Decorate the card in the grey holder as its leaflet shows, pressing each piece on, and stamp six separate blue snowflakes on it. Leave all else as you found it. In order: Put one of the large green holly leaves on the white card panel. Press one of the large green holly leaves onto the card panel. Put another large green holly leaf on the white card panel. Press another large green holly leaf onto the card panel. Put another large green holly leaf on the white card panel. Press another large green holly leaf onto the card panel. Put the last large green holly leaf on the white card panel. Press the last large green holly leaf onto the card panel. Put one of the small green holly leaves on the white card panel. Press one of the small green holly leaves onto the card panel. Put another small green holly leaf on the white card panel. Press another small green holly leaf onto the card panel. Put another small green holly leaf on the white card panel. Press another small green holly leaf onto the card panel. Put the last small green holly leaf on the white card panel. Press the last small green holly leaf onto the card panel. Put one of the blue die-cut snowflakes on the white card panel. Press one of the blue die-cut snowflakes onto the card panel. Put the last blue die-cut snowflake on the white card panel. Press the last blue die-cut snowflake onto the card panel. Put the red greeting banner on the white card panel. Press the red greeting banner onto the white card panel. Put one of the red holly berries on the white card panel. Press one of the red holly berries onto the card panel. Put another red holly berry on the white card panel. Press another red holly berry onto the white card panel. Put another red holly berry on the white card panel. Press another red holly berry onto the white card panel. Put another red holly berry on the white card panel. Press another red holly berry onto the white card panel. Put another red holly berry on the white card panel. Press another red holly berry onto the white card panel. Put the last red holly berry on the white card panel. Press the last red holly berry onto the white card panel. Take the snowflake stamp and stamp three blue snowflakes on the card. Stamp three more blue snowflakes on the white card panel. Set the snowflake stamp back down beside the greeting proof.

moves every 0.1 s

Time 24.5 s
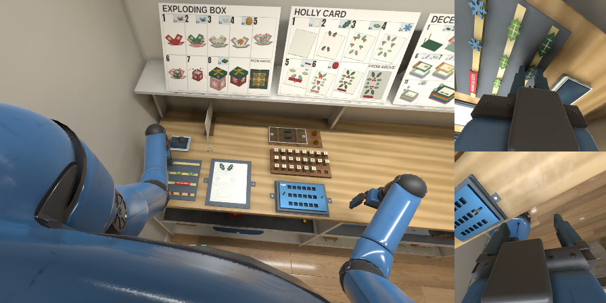C558 R632703309500600500592500462094e579644249 L429726374500600500481500598023e447643300 E523558

L502488499500501500500
L511488494500508500500
L523490487500515500500
L535491481500517500500
L542493477500517500500
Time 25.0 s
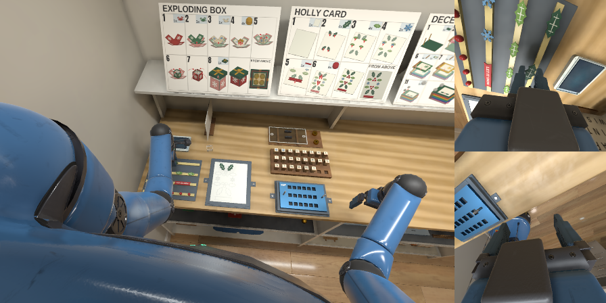C558 R632702309500600500592500462094e580644249 L439720369500600501499499600023e451647291 E523558

L545495476499518500500
L546497476499518500500
L545500476500517499500
L544501476500517499500
L545501476499518500500
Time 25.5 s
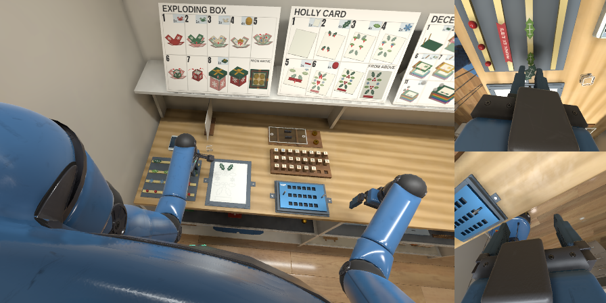C558 R632703309500600500592500462094e579644249 L464719356500600501533500595023e457651277 E523558

L545502476499518500500
L545503476500518499500
L545505477500517499500
L545508477500517499500
L544509477500517499500
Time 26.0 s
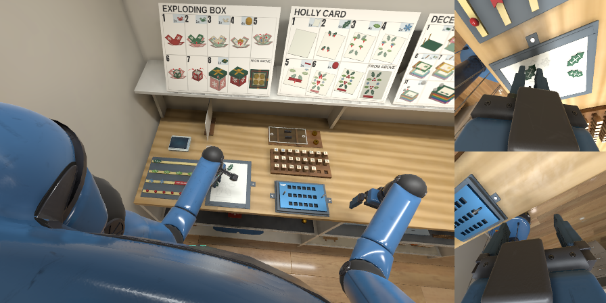C558 R632703309500600500592500462094e579644249 L489721343499600500562500578023e459652270 E523558

L536509481499516499500
L525508487499513499500
L513505494500507499500
L504502498
L500500500500500500500
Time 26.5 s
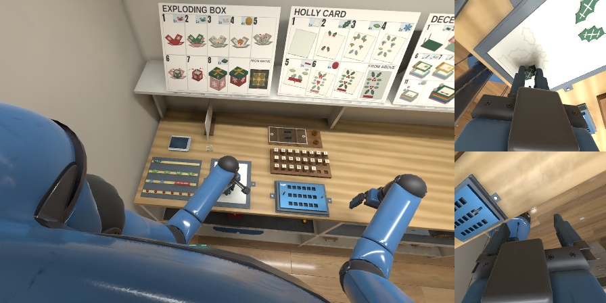C558 R632703309500600500592500462094e579644249 L501725337500600500576500565023e460652270 E523558

hold
L500500500
L500504500
L500508500
L500507500
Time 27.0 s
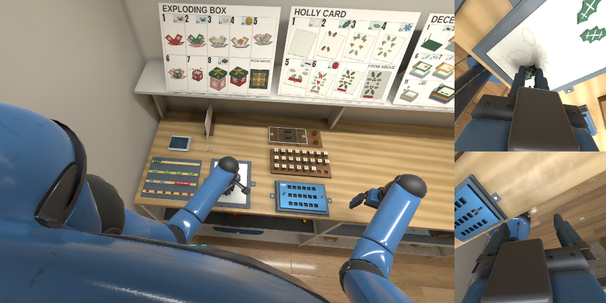C558 R632703309500600500592500462094e579644249 L501727337500600500576500565023e460651270 E523558

L500504500500500500510
L500502500500500500506
hold
hold
hold
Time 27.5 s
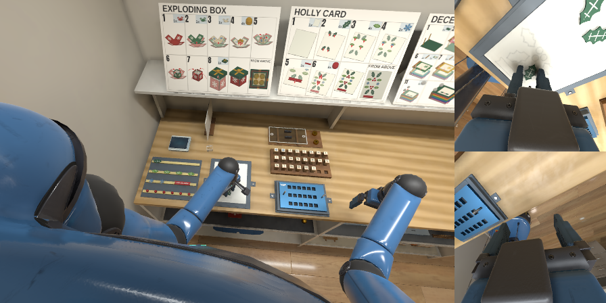C558 R632703309500600500592500462094e579644249 L501728337500600500576500565033e460651271 E523558

hold
hold
hold
hold
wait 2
L500495500
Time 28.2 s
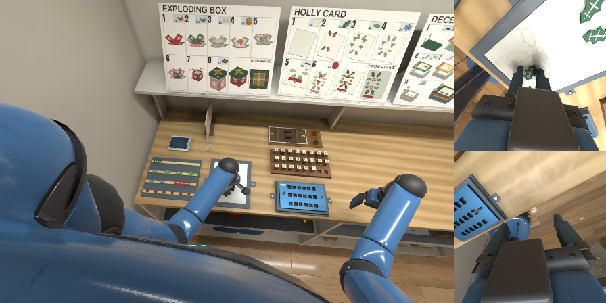C558 R632703309500600500592500462094e579644249 L501728337500600500576500565029e460651271 E523558

L499492499
L493495494
L487500489
L490504492
L497506497
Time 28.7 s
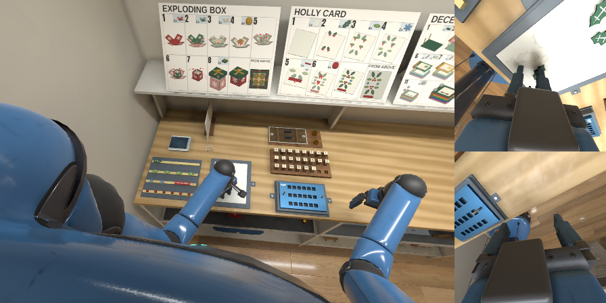C558 R632702309500600500592500462094e579644249 L497727334500600500576500565029e458652267 E523558

L500504500
hold
hold
L500496500
L498490501500499500509
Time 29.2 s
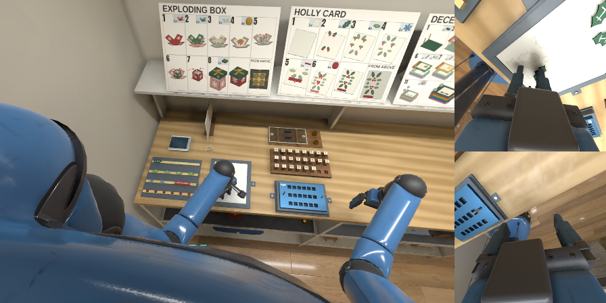C558 R632703309500600500592500462094e579644249 L497726334500600500576500565029e458652266 E523558

L488489507500497500500
L476491512500495500500
L465491517500493500500
L457492521500493500500
L455493524500493500500
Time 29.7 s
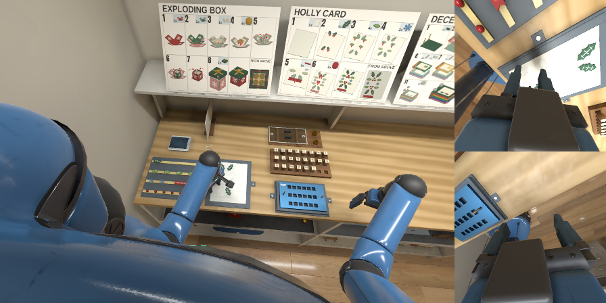C558 R632702309500600500592500462094e579644249 L482721342501600500569499572038e457652266 E523558

L454494524500493501500
L454496524500493501500
L454497524500493501500
L454498523500493501500
L453498524500493501500
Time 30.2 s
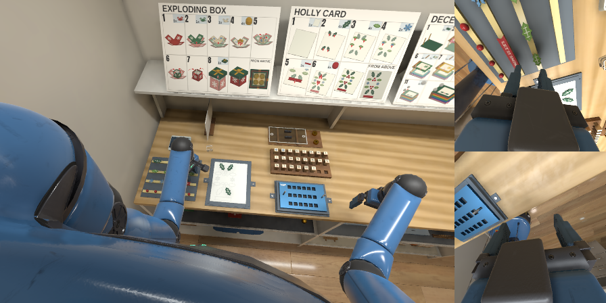C558 R632703309500600500592500462094e579644249 L457719354501600499559500581038e456651275 E523558

L453499524501493501500
L454499524501493501500
L454500524500493501500
L454501524500493500500
L454504524500493500500
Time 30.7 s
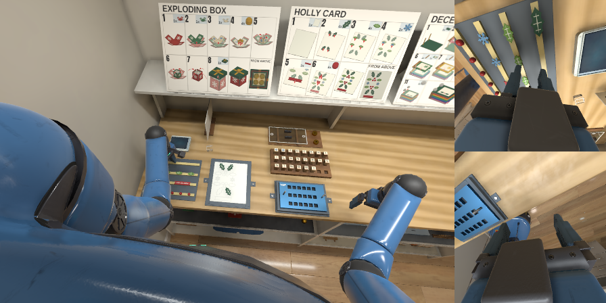C558 R632703309500600500592500462094e579644249 L431719367501600500547500588038e449647291 E523558

L455505523500493501500
L464505518501494501500
L475504513501495501500
L487502507
hold
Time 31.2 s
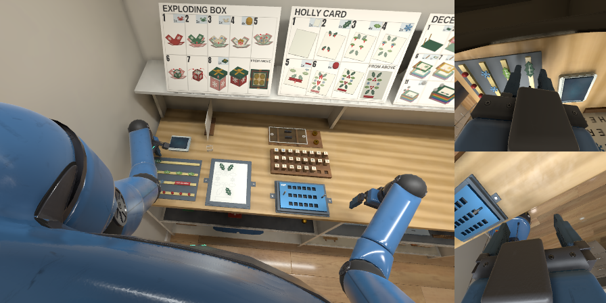C558 R632702309500600500592500462094e580644249 L414722376500600500538500593038e440640304 E523558

L500499499500500500500
hold
L500501500
L500506500500498500500
L500511499500497500500
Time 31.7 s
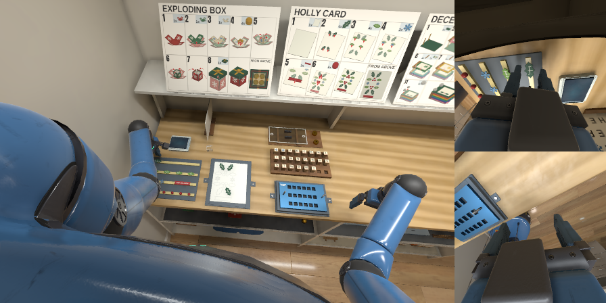C558 R632703309500600500592500462094e579644249 L414723376500600500537500593038e440640304 E523558

L500510499500498500500
L500506500
hold
L500500500
L500500500500500500462
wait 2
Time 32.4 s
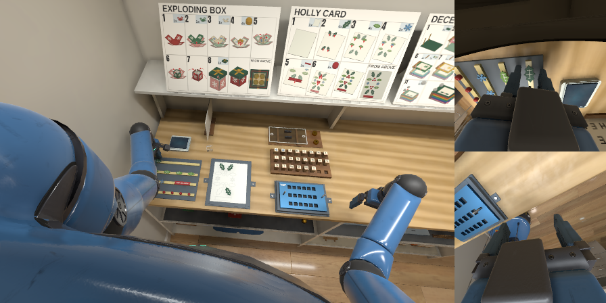C558 R632703309500600500592500462094e579644249 L414726376500600500535500594038e439639306 E523558

hold
hold
hold
hold
hold
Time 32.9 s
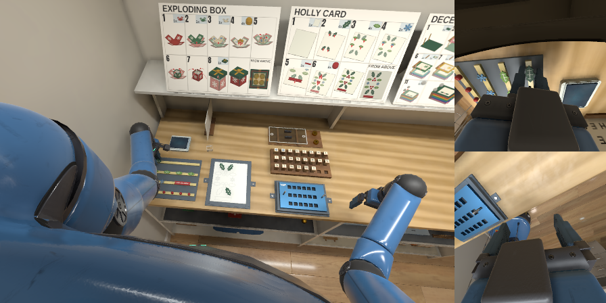C558 R632703309500600500592500462094e579644249 L414726376500600500535500594023e440639306 E523558

L500493500
L502488499500499500500
L511488494500493500500
L522491488500487500500
L533492483500485500500
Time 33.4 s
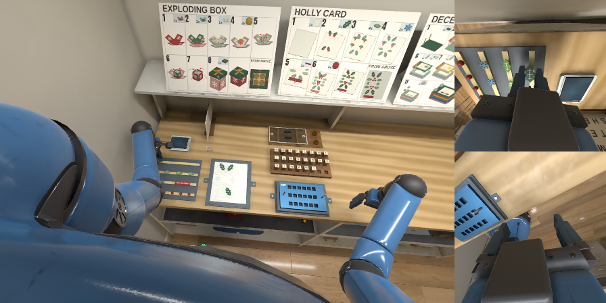C558 R632702309500600500592500462094e580644249 L419721373500600500525500597023e443643300 E523558

L540493479500485500500
L543495478500484500500
L543497478500484499500
L542499478500485499500
L542500478500485500500
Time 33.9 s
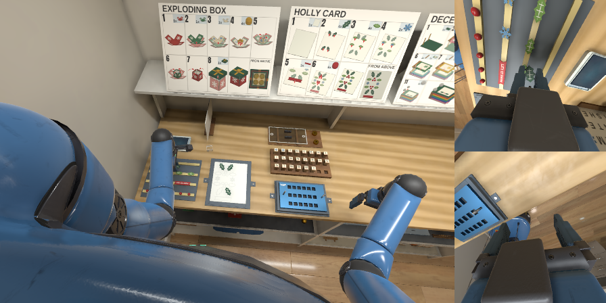C558 R632703309500600500592500462094e579644249 L442719362500600501495499600023e453650283 E523558

L542501479500484500500
L542501479499484499500
L542501478499485499500
L542502478500485499500
L542504479500484499500
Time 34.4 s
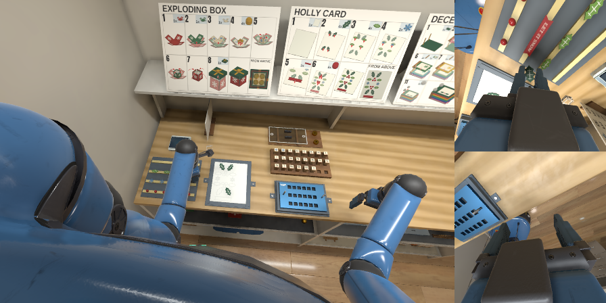C558 R632703309500600500592500462094e579644249 L465719350499600500466500594023e456652271 E523558

L542505479500484499500
L542507479500485500500
L541509479500485500500
L533509483500486499500
L523508488500489499500
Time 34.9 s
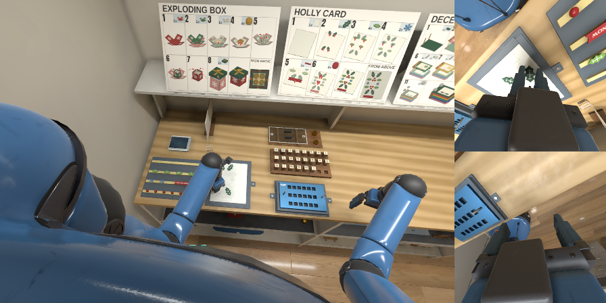C558 R632703309500600500592500462094e579644249 L487723339499600500440499580023e457652266 E523558

L512504494500494499500
hold
L500500500
hold
L500501500
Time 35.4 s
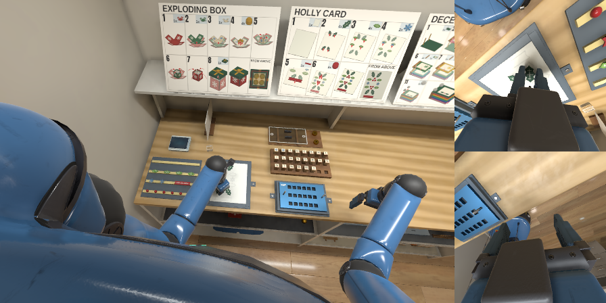C558 R632702309500600500592500462094e580644249 L490725337500600500436500577023e457652266 E523558

L500504501
L500508501
L500507500
L500504500500499500510
L500502500500500500506
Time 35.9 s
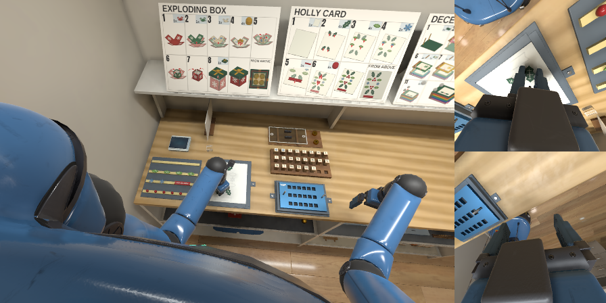C558 R632703309500600500592500462094e579644249 L490728337500600500436500576023e457652267 E523558

hold
L500500500500500500500
hold
hold
hold
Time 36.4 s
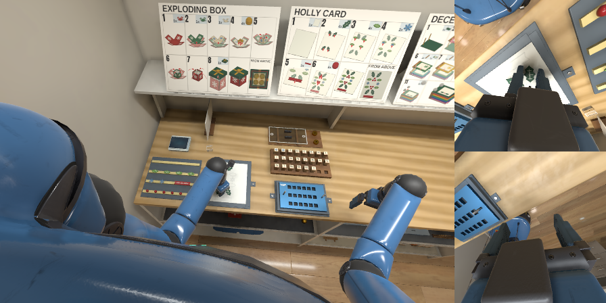C558 R632703309500600500592500462094e579644249 L490728337500600500436500577029e457652267 E523558

hold
L500495500
L499492501
L493496507
L489500512
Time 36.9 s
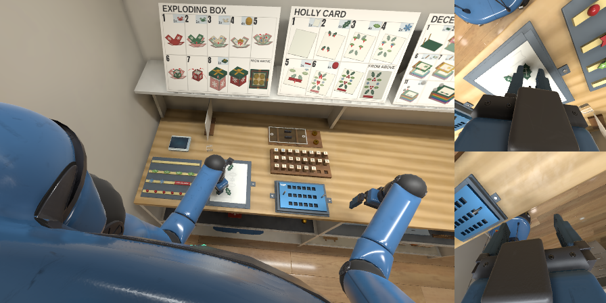C558 R632703309500600500592500462094e579644249 L488726340500600500436500577029e457652267 E523558

L493504509
L498506503
hold
L500502500
hold
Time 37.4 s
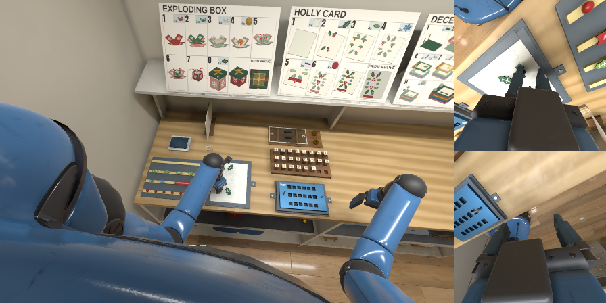C558 R632702309500600500592500462094e579644249 L487727342500600500436500577029e458652269 E523558

hold
L500496500
L498490501500501500503
L488485506500507500500
L476484512500514500500
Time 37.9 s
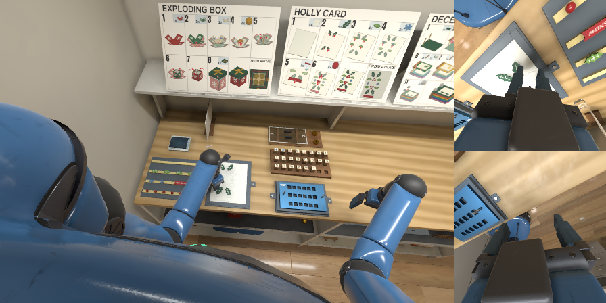C558 R632703309500600500592500462094e579644249 L483722343500600500442500581029e457652268 E523558

L466487518500517500500
L459492523500518500500
L455497524500517501500
L456501524500517501500
L465506519500515500500
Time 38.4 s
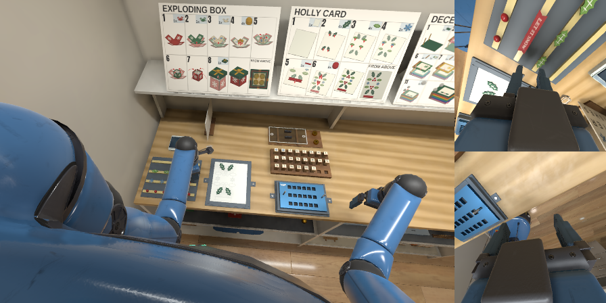C558 R632702309500600500592500462094e580644249 L461720355501600500472501596032e457651275 E523558

L475508514501512500500
L487505507501507501500
L496502501
hold
hold
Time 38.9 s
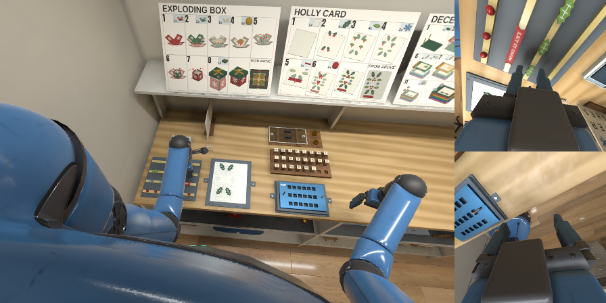C558 R632703309500600500592500462094e579644249 L456722358500600500480500598032e456650279 E523558

L500505501
L500511501
L500510500
L500506500
hold
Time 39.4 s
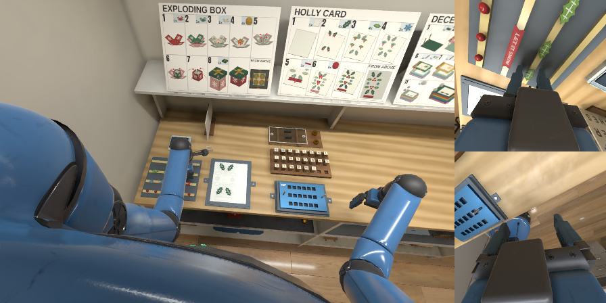C558 R632703309500600500592500462094e579644249 L456726358500600500480500598032e456650280 E523558

hold
L500500500500500500468
hold
hold
hold
hold
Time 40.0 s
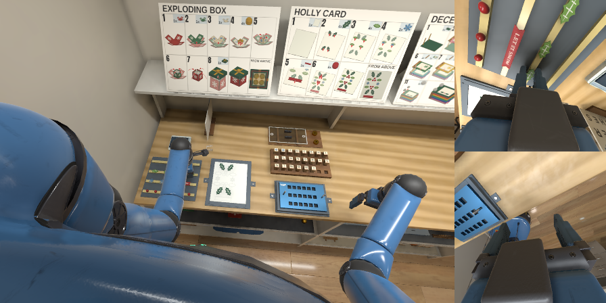C558 R632703309500600500592500462094e579644249 L456726358500600500480500598018e456650280 E523558

hold
hold
hold
L500493499
L502487499
L512485501
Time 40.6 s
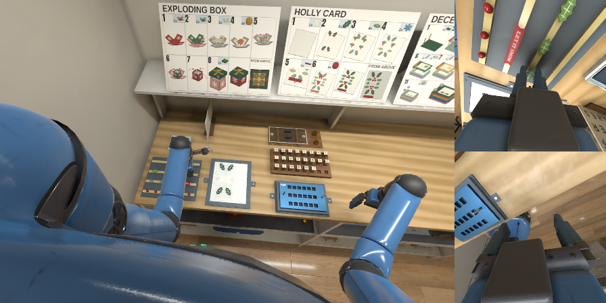C558 R632702309500600500592500462094e579644249 L457723358500600500480500598018e456650279 E523558

L524485502
L535490502
L543496503
L545502503
L544507502
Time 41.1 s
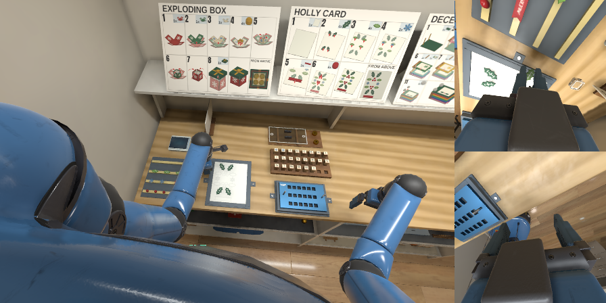C558 R632703309500600500592500462094e579644249 L479720360499600500480500598018e460650282 E523558

L535512502
L524513501
L513508501
hold
hold
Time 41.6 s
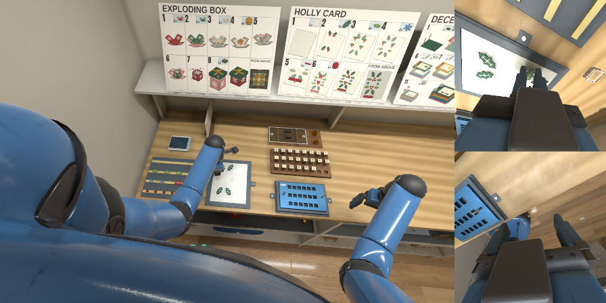C558 R632703309500600500592500462094e579644249 L488725360500600500480500598018e463649286 E523558

hold
L500504500500501500500
L500509500
L500508500
L500504500500500500510
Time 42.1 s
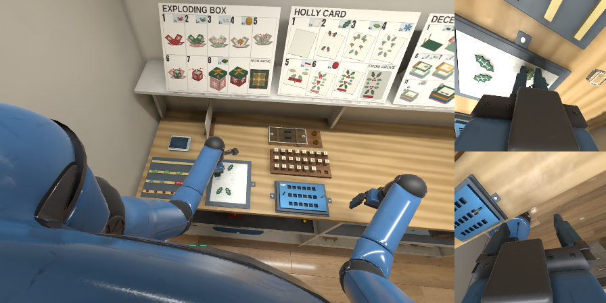C558 R632703309500600500592500462094e579644249 L488728360500600500481500598018e463648287 E523558

L500501500500500500506
hold
hold
hold
hold
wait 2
